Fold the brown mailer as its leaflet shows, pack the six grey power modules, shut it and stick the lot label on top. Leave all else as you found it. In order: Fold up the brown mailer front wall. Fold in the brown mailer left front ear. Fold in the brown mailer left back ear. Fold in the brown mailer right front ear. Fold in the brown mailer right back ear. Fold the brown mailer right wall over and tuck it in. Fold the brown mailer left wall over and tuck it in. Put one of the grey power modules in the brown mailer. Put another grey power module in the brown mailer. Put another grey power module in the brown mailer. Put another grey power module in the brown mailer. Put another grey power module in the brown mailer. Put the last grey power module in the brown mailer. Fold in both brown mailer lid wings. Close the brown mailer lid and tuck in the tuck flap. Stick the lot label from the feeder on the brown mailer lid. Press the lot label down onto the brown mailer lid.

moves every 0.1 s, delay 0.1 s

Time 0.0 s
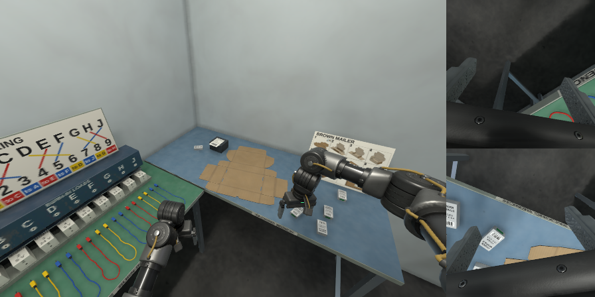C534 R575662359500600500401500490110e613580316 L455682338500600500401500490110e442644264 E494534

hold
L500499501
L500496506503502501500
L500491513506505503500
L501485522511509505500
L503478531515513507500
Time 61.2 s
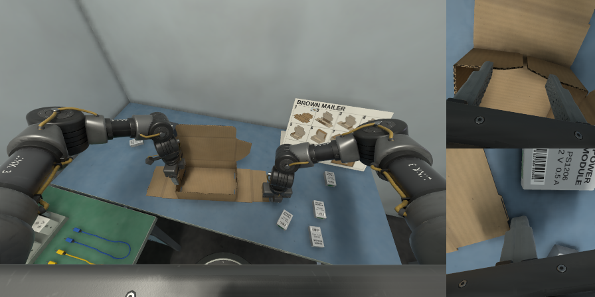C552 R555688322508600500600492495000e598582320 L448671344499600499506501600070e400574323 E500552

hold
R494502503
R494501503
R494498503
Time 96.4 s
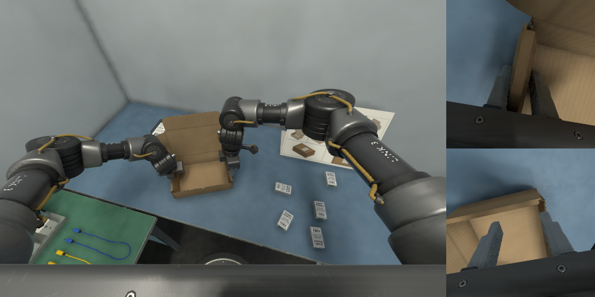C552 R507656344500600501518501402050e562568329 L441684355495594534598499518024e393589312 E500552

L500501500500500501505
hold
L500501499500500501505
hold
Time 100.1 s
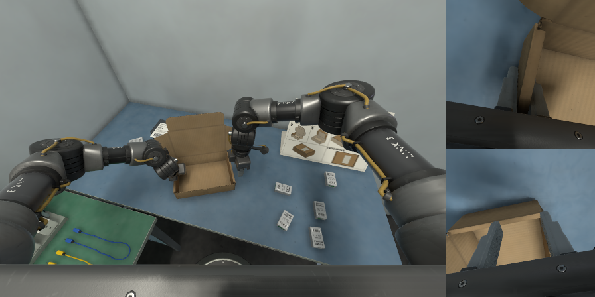C552 R519655343500600501518501402050e574561330 L444684357494591541599500515009e395591313 E500552

R519500500 L525502523504507500500
L526502523504507500500
L525502523504506500500
L525502522504506500500
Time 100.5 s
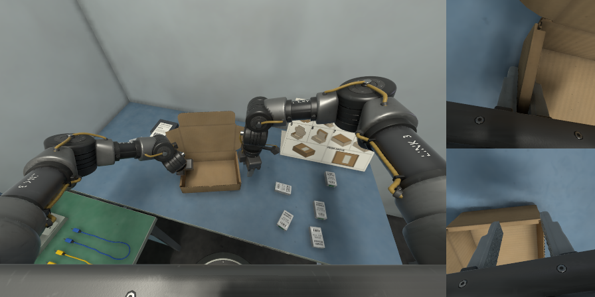C552 R525655342500600500518500402050e578561329 L454684364498591542600500504009e403590316 E500552

L526502522504507500500
L525502521504506500500
L517502515504504500500
hold
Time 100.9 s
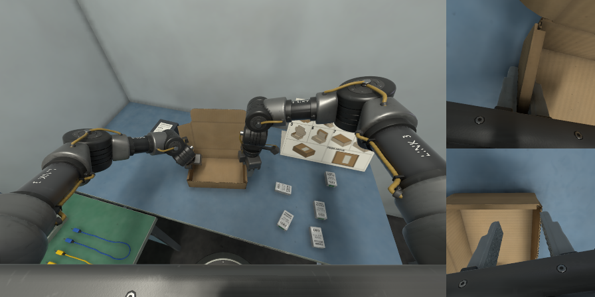C552 R525655342500600500518500402050e578561329 L464684372502591542600500494009e412590319 E500552

hold
L500502502
hold
L500501501504499500531
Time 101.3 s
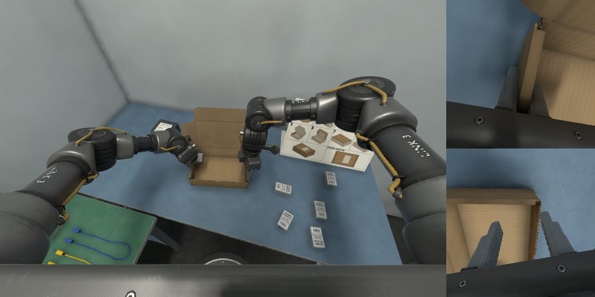C552 R525655342500600500518500402050e578561329 L464684373503591542600500494009e413590319 E500552

L499499498
L499499496
hold
L499493494
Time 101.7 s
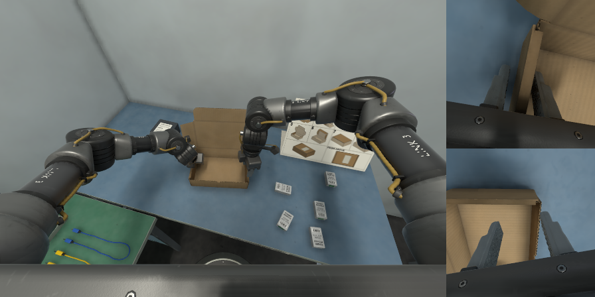C552 R525655342500600500518500402050e578561329 L464683371502590544600500494040e411590319 E500552

L498478488
L498464484
L499459481e485478504
L497461479497500500500
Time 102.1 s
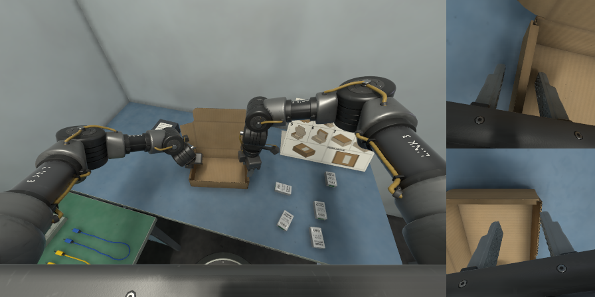C552 R525655342500600500518500402050e578561329 L463674366503589546600500495040e405584319 E500552

L493463475493501501500
L488467473488501501500
L484472471484501501500e492468506
L486480477485500501500e495470506
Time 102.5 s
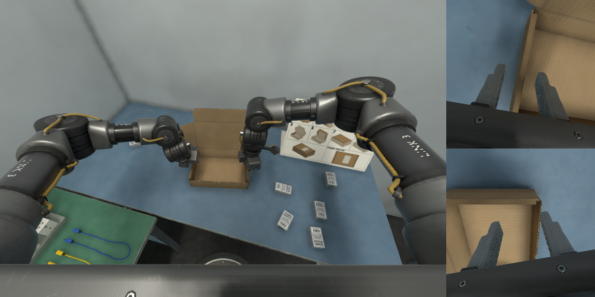C552 R525655342500600500518500402050e578561329 L460660356503593536600500493040e400574321 E500552

L492490488e500482504
L497497496496500501500
hold
hold
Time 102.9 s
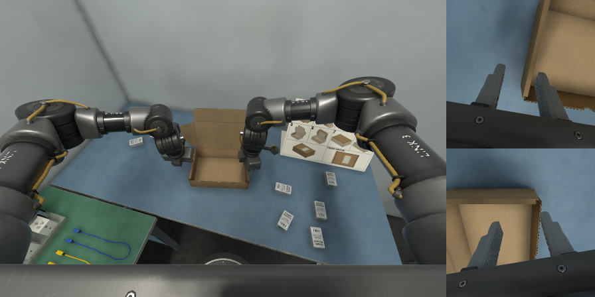C552 R525655342500600500518500402050e578561329 L457656352502597525600500493040e400570322 E500552

hold
hold
hold
L501499500
hold
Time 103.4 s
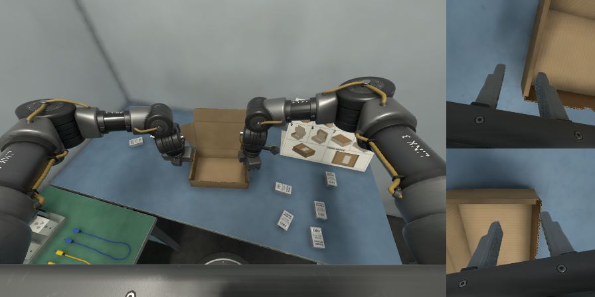C552 R525655342500600500518500402050e578561329 L457656352502597525600500493040e400569322 E500552

hold
hold
R529502500501491499520
R557504500502481497500
R576506499503476497500
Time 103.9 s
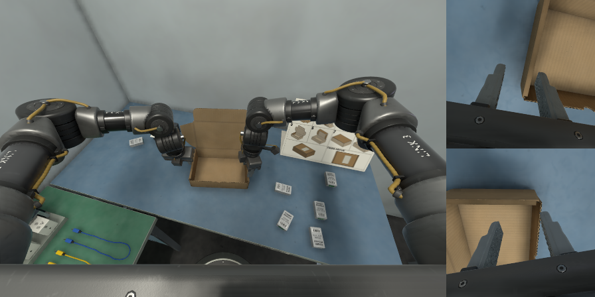C552 R532656342501600501526501403053e588560327 L458656352502597525600500493040e401569322 E500552

R577506499504476497500e560491481
R575506499504477497500e556490478
R572505499503477496500
R571505499503476496500
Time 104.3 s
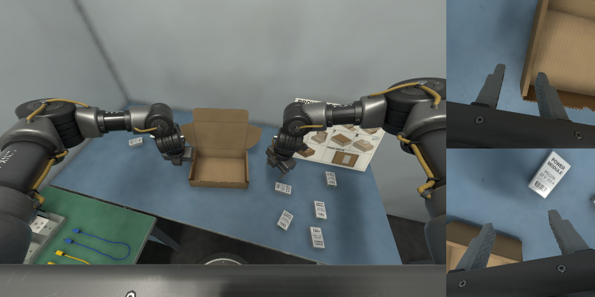C552 R562658342504600507556503417070e610556318 L457656352502597525600500493040e400569322 E500552

R572505499503476496500
R573505500503476496500
R573506500503477496500e546495461
R572506500504477497500e544500456
